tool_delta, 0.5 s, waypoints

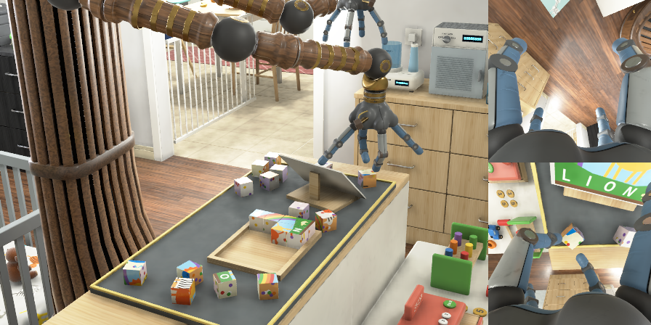R 331 718 1766, -2 100 0, -23 0 97, 48, tips 0 -34 178, 146 0 157, 0 34 179, -146 0 158. L 385 513 2457, 0 100 0, -39 0 -92, 195, tips 0 110 179, 110 0 179, 0 -110 179, -110 0 179. Base. Camera 801, -1 37 93, 100 4 0

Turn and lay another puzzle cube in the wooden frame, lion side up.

R502497522500498500501t500500500i500500500m500500500r501500500 L500501500500500500500 B500500500
